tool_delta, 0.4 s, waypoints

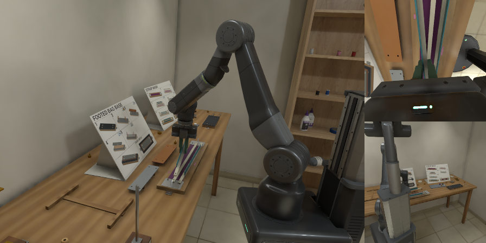R 34 485 1054, 0 100 -1, 99 0 -14, 11. Base. Camera 571, 2 31 95, 100 -6 0

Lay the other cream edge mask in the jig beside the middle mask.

R540497526500500516489
